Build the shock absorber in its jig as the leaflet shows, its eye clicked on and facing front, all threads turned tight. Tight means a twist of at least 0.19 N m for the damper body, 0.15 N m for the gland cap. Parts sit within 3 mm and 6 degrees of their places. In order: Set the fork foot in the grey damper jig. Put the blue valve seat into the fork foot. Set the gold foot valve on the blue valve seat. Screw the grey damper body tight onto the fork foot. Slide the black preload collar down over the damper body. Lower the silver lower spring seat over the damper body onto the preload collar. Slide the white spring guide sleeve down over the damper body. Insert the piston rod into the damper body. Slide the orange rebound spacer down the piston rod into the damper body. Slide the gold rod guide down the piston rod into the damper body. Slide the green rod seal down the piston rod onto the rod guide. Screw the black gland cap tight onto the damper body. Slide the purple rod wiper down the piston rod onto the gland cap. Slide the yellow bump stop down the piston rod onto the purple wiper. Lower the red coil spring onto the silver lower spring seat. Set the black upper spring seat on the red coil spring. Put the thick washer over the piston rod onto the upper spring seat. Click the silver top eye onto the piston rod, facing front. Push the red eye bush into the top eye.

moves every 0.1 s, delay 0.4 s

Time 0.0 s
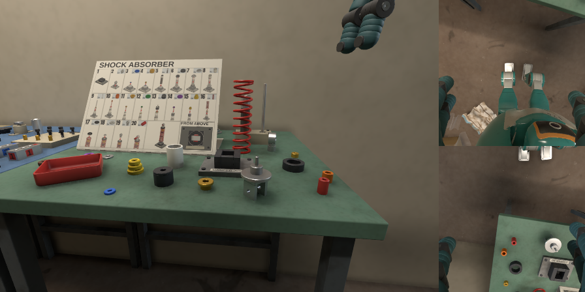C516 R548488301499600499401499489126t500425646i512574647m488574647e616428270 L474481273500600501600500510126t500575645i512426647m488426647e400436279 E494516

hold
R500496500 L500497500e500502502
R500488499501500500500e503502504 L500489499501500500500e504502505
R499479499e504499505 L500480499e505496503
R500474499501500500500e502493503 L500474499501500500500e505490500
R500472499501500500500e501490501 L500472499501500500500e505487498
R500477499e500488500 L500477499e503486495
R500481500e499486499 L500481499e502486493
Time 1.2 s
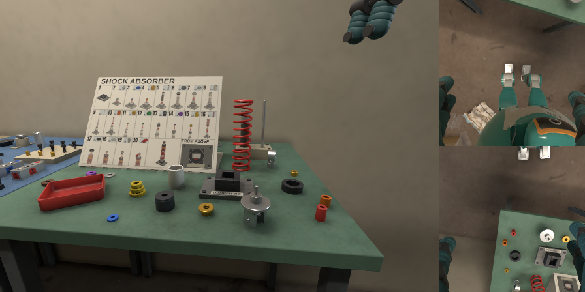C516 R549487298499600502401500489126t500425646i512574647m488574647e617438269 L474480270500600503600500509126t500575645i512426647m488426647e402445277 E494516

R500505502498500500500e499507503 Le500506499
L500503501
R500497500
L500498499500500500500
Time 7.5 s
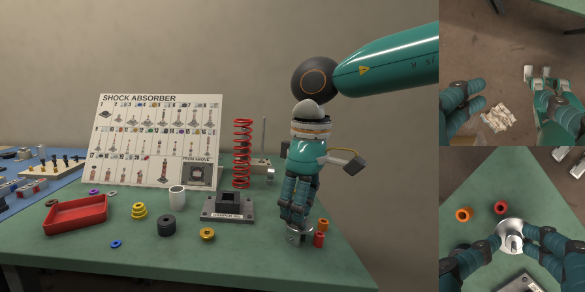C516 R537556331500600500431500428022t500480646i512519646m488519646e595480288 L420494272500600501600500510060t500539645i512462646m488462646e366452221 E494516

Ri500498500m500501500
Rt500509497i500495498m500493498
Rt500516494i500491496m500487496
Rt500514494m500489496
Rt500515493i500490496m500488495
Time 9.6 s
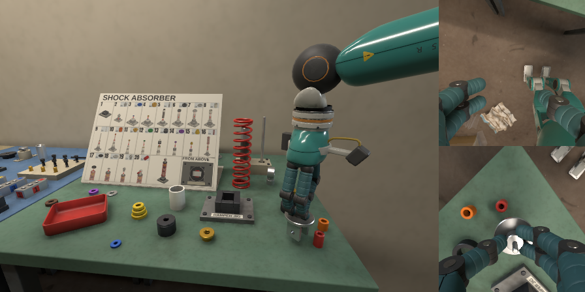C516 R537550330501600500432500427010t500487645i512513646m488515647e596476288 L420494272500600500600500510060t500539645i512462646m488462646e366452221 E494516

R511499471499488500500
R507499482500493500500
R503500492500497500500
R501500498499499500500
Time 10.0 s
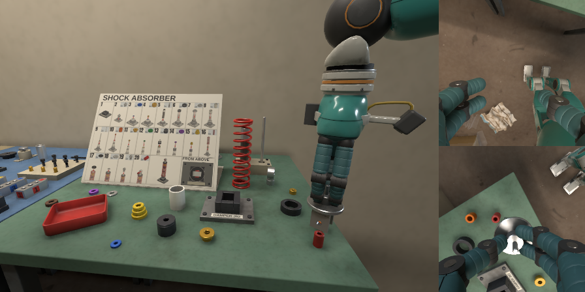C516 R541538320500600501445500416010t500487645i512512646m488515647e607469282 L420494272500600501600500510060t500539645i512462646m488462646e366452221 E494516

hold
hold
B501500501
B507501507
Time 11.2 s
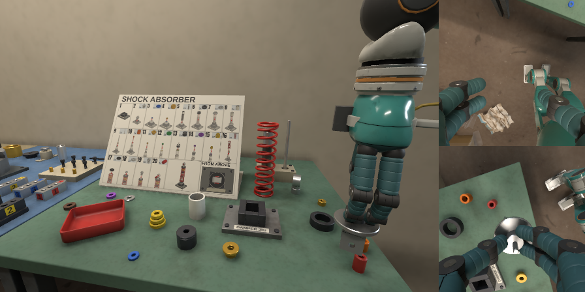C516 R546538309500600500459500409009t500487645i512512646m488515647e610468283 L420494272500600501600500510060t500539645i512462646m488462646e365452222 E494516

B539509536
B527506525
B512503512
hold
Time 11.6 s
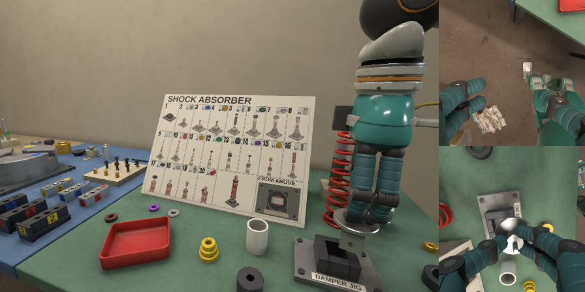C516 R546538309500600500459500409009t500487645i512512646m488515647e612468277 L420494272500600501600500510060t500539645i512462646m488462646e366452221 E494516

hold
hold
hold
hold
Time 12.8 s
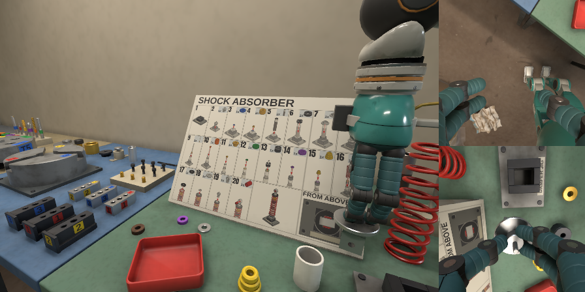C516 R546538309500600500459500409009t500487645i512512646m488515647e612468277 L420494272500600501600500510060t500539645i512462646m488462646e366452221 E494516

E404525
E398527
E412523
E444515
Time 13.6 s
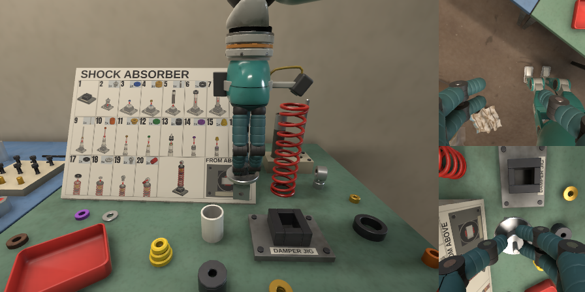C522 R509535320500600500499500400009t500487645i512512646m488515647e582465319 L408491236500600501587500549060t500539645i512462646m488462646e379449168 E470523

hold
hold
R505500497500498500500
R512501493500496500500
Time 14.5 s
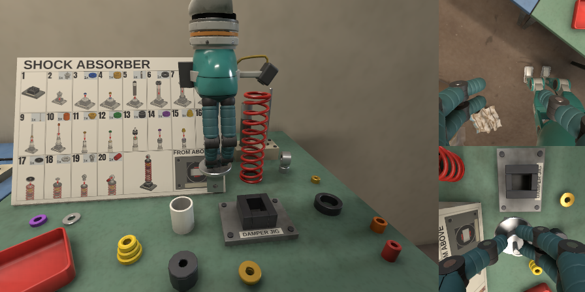C524 R499535319500600500518500402009t500487645i512512646m488515647e571464329 L408491223500600501579500561060t500539645i512462646m488462646e389448151 E462525

hold
hold
hold
R504500501499500500500
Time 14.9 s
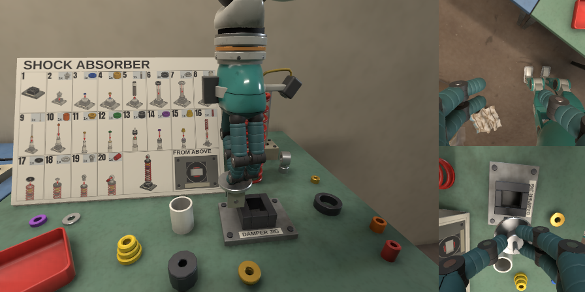C524 R506539315500600500527500404009t500487645i512512646m488515647e577464328 L408491223500600501579500561060t500539645i512462646m488462646e389448151 E462525

R508501503
R514503506498500499500
R518504507497500499500
R517504507498501499500
R512504505499501499500
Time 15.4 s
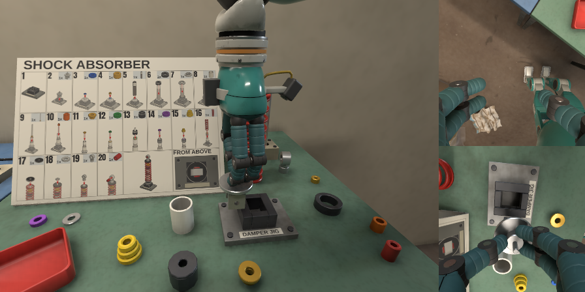C524 R506540315500600500527500404009t500487645i512512646m488515647e578465328 L408491223500600501579500561060t500539645i512462646m488462646e389448151 E462525

R506505502
R502506501
R501506500
R500505500
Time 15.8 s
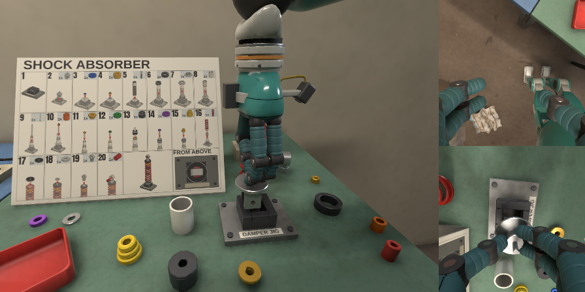C524 R513541318501600497526496403009t500487645i512512646m488515647e584464326 L408491223500600501579500561060t500539645i512462646m488462646e389448151 E462525

R500503500
hold
Rt500518492m500480491
hold
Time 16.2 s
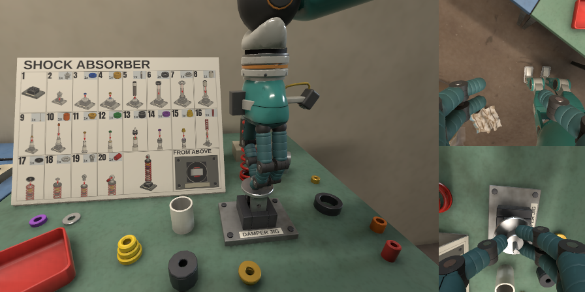C524 R515544319502600496526496403009t500487645i512512646m488515647e585465325 L408491223500600501579500561060t500539645i512462646m488462646e389448151 E462525

Rt500516492i500487494m500481491
R499501500t500515493i500488495m500483492
R499504500t500514494i500490496m500484493
R500508500t500513495m500486494
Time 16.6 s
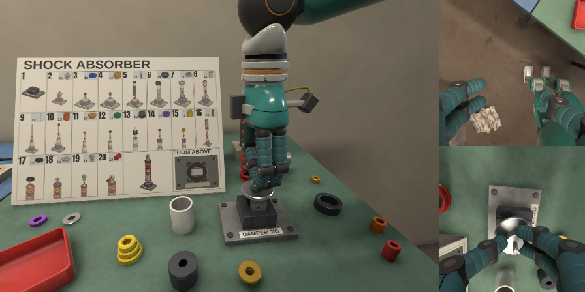C524 R515545319502600496526496403009t500487645i512512646m488515647e585465325 L408491223500600501579500561060t500539645i512462646m488462646e389448151 E462525

R500511500t500512495i500491497
R500509499i500492497m500487494
R500506500t500512495
Rm500487495
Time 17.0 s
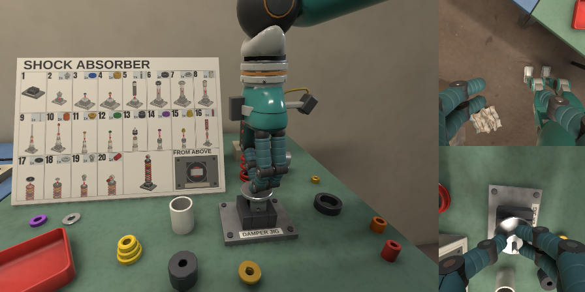C524 R515546319502600496526496403010t500486645i512512646m488515646e585466326 L408491223500600501579500561060t500539645i512462646m488462646e389449151 E462525

R499501500t500511495i500493497
hold
hold
Rt500510496m500488495
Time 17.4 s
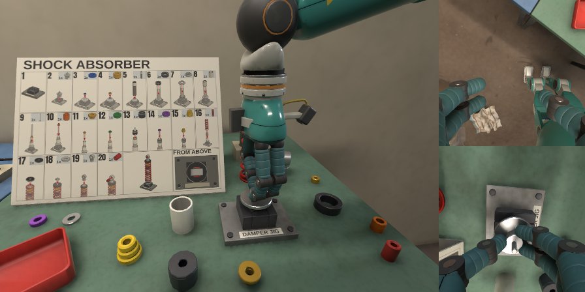C524 R515550318502600496526496403010t500486645i512512646m488515646e584468326 L408491223500600501579500561060t500539645i512462646m488462646e389448151 E462525

Rt500501501i500502501m500497499
Rt500479506i500521505m500520505
Rt500456505i500548504m500536505
Rt500448501i500549502m500552500
Rt500460496i500536498m500536498
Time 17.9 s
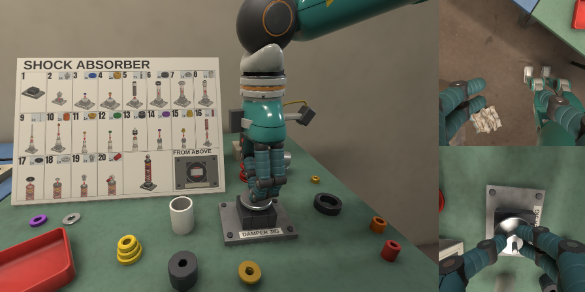C524 R515550319502600496526496403010t500486645i512512646m488515646e584468326 L408491223500600501579500561060t500539645i512462646m488462646e389449152 E462525

Rt500477494i500522495m500523495
Rt500488496i500513496m500513496
Rt500495498
Rm500505499
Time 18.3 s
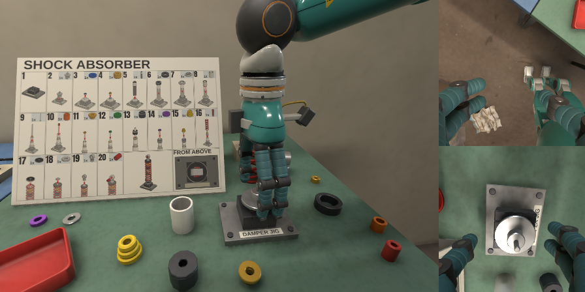C524 R515550319502600496526496403097t500442651i512557651m488555651e584468326 L408491223500600500579500561060t500539645i512462646m488462646e389449151 E462525

Rt500498500
Rt500504500i500496500m500495500
R500494500t500512500i500489500m500488500
R500487500i500489500m500488500
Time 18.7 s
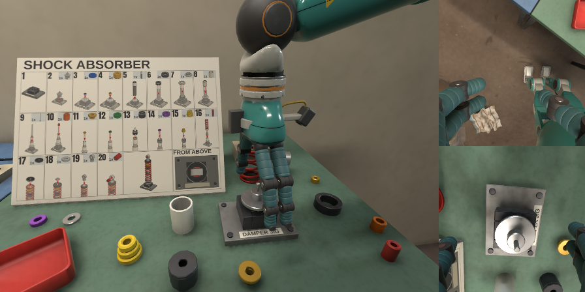C524 R515550319502600496526496403126t500426646i512573647m488573647e584468326 L408491223500600501579500561060t500539645i512462646m488462646e389448151 E462525

R499477499500499500500t500509499i500490499m500489499
R497472496500497500500t500506499i500490499m500489499e500484499
R487479489500491501500t500506500i500489500m500489500
R478491481500486500500t500506500i500488500m500487500
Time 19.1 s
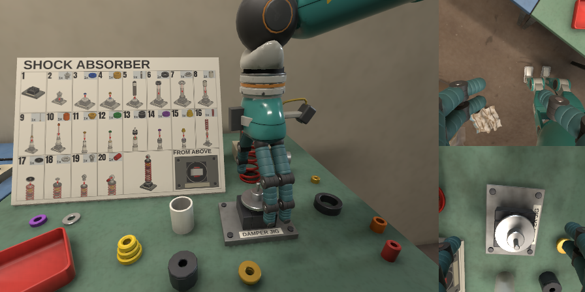C524 R514548319502600496526496403115t500434646i512566647m488565647e584468326 L408491223500600501579500561060t500539645i512462646m488462646e389449151 E462525

R473500476500483500500t500507500i500488498m500487496
R473504476501482500500t500508500i500488494m500488492
R473505476501482501500t500508500i500487488m500486485
R473505476500482501500t500508498i500487486m500488488
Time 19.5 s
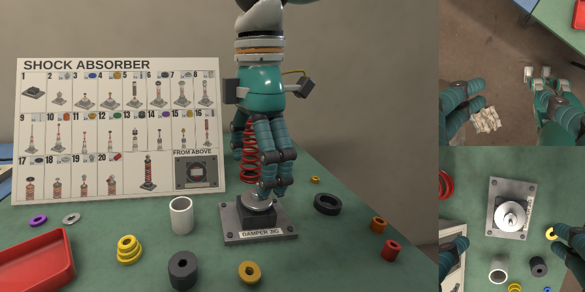C524 R511539315501600497535496406093t500442646i512553647m488552646e583463326 L408491223500600501579500561060t500539645i512462646m488462646e389448152 E462525

R473505476500483501500t500509495i500489490m500489492e464508503
R473506476501483501500t500509491i500491495m500497497e463507502
R473506476501482501500t500510487i500498498m500496499e463508500
R474506476500482500500t500511489i500496500m500497500
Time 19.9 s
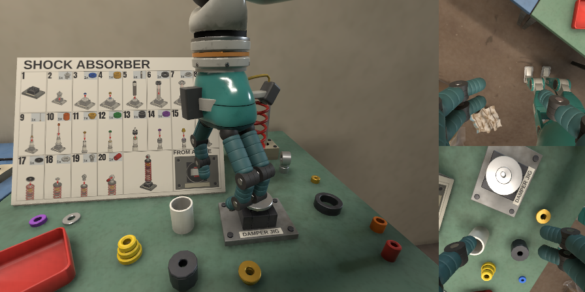C524 R499540305502600498558497419067t500451646i512536638m488534635e569468330 L408490223500600500579500561060t500539645i512462646m488462646e389449152 E462525

R474505477500483501500t500510493i500498500
R474507476500483501500t500508497
R473507476500482501500t500499503
R474507477500482501500t500497503i500496499m500497499
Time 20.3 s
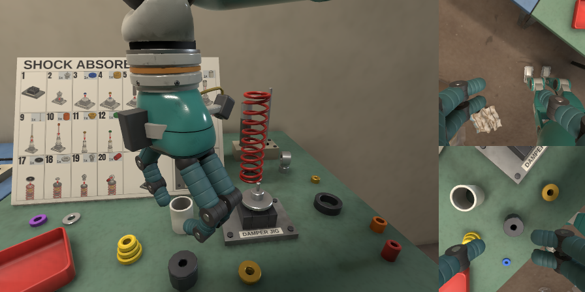C524 R487543294501600499578499437046t500464635i512527631m488527630e553471330 L408491223500600500579500561060t500539645i512462646m488462646e389449152 E462525

R478511480501485501500t500503499i500499500m500499500
R483516485501488501500t500505497m500501500
R491516491m500501500
R497514496i500501500
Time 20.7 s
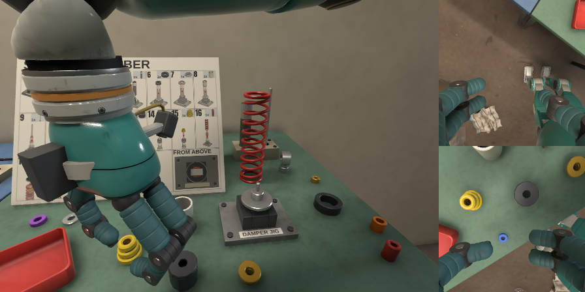C524 R476546284500600499592499461037t500471632i512525631m488525631e537476328 L408491223500600500579500561060t500539645i512462646m488462646e389449151 E462525

R499508499500500500500
hold
R500500500
hold
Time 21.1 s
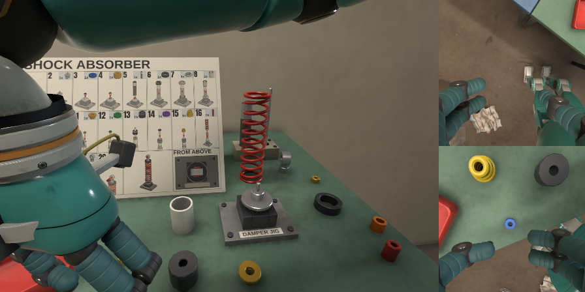C524 R470552278500600500596500474033t500474629i512524631m488524630e527480324 L408491223500600501579500561060t500539645i512462646m488462646e389449152 E462525

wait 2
R499503501
R498508502
R498516503
R498522503499500500500
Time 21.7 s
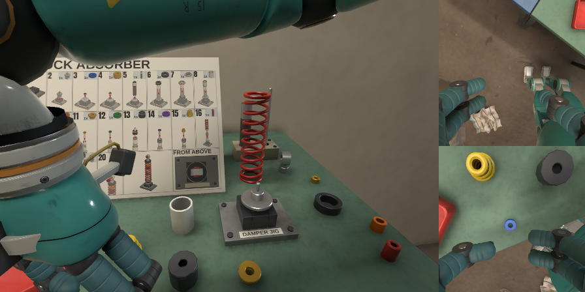C524 R469553278500600500597500474033t500475629i512524631m488524630e526481324 L408491223500600501579500561060t500539645i512462646m488462646e389449151 E462525

R498525501e499511497
R500524500
R500518500
R500512500
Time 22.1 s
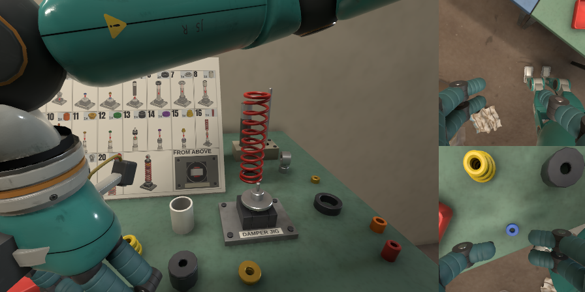C524 R469557279500600500597500474033t500475629i512524631m488524630e526484323 L408491223500600501579500561060t500539645i512462646m488462646e389448151 E462525

hold
R500501500
hold
hold
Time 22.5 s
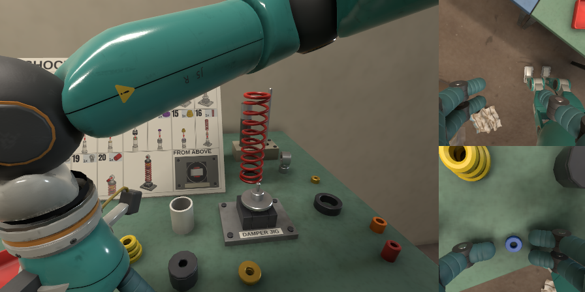C524 R468568279500600499597500474033t500475629i512524631m488524630e526489322 L408491223500600501579500561060t500539645i512462646m488462646e389449151 E462525

Rt500505500i500495500m500495500
hold
R500501500
Rt500503500i500495500m500496500
Rm500496500
Rt500502500i500496500m500496500
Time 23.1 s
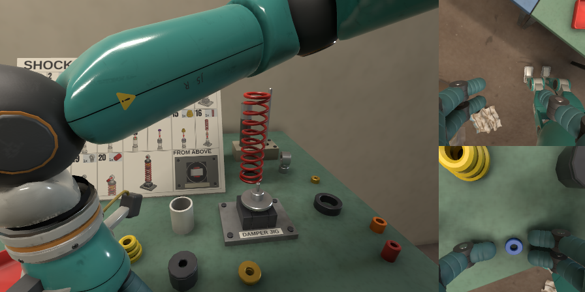C524 R468568279500600499596500474029t500477629i512522630m488522630e526489322 L408491223500600501579500561060t500539645i512462646m488462646e389449151 E462525

Rt500503500i500496500m500496500
Rt500504500i500496500m500496500
Ri500496501m500496501
R500501500t500504501i500496501m500496501
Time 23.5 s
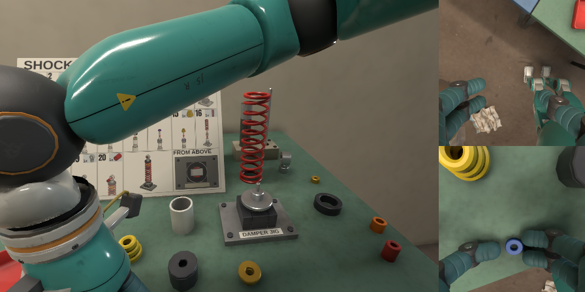C524 R468568279500600499596500474020t500480629i512517630m488517630e526489322 L408491223500600501579500561060t500539645i512462646m488462646e389449151 E462525

Ri500496500m500496500
Rt500499500i500498500m500495500
Rt500500499i500499499m500499499
Rt500502498i500498499m500498499
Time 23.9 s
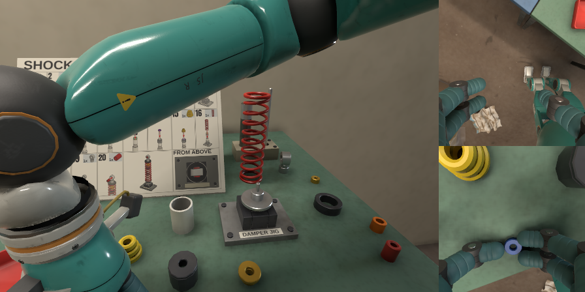C524 R468568279500600499596500474012t500484629i512513630m488513630e526489322 L408491223500600501579500561060t500539645i512462646m488462646e389449151 E462525

Rm500499499
Rt500504498i500498499
Rt500503499m500498499
hold
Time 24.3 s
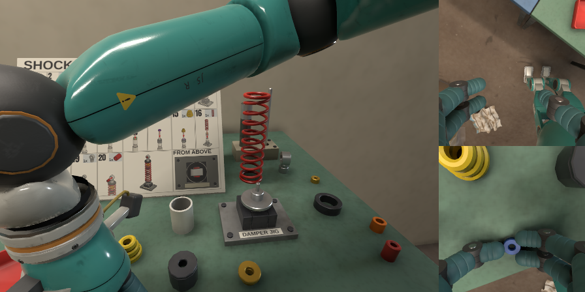C524 R468568279500600499596500474010t500484629i512511630m488511630e526489322 L408491223500600500579500561060t500539645i512462646m488462646e389449151 E462525

hold
R500495501
R502487502
R508477507501500502500
R516470513501500504500
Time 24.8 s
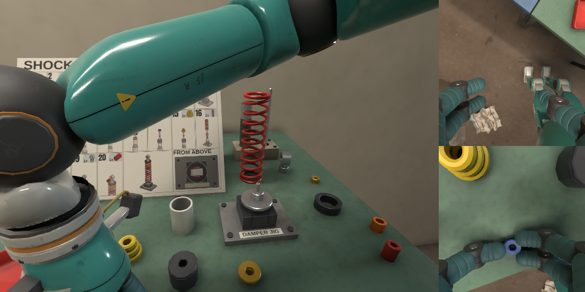C524 R468568279500600499596500474009t500485628i512511630m488511630e526489322 L408491223500600501579500561060t500539645i512462646m488462646e389449151 E462525

R525468520501500505500
R532470525501500505500
R536476528502500506500
R538481530502500506500
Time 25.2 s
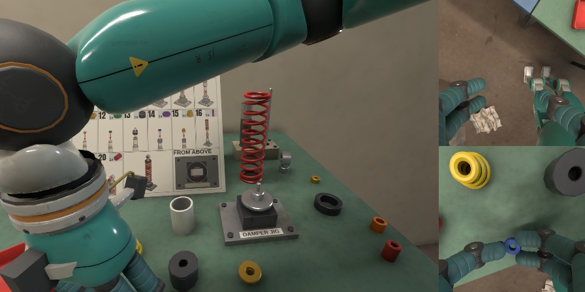C524 R471561281498600500596502474008t500485629i512511630m488511630e529486323 L408491223500600501579500561060t500539645i512462646m488462646e389449151 E462525

R539483531502499506500e564476501
R540483532502500506500e566473494
R540484532501500506500
R539487531501500506500
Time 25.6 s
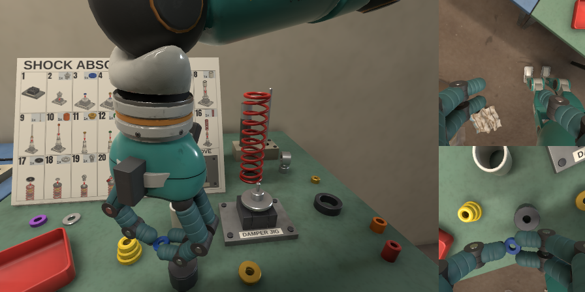C524 R483550291490599503596510474008t500485629i512511630m488511630e549476330 L408491223500600501579500561060t500539645i512462646m488462646e389449151 E462525

R537495529502500505500
R532503526502500505500
R520509517
R509511508
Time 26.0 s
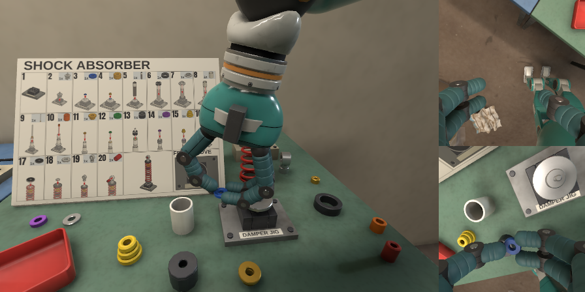C524 R502542306479598505594522475008t500485629i512511630m488511630e578465327 L408491223500600501579500561060t500539645i512462646m488462646e389449151 E462525

R503508502500500500500
hold
hold
hold
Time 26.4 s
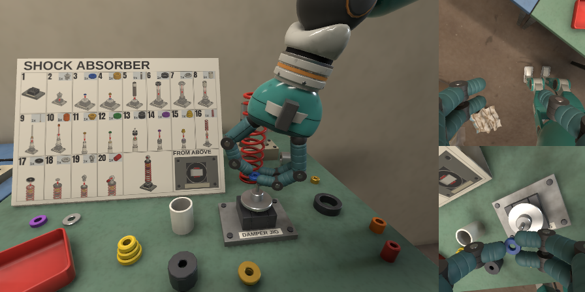C524 R513544315473596507593528475008t500485629i512511630m488511630e597460319 L408491223500600501579500561060t500539645i512462646m488462646e389449151 E462525

R501501502500500498500
R502503504500500496500
R502505505500500496500
R502506504501500497500
R501506502
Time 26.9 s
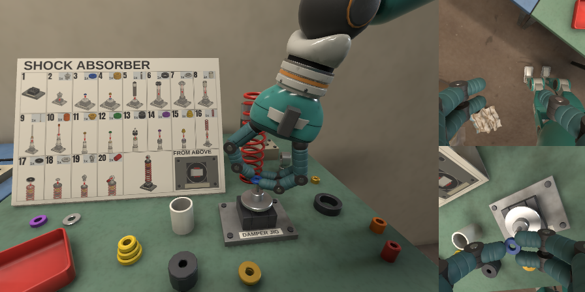C524 R513545316473596507593528475008t500485629i512511630m488511630e597460319 L408491223500600501579500561060t500539645i512462646m488462646e389449151 E462525

R501507500
R500507500
R500507500
R500506500
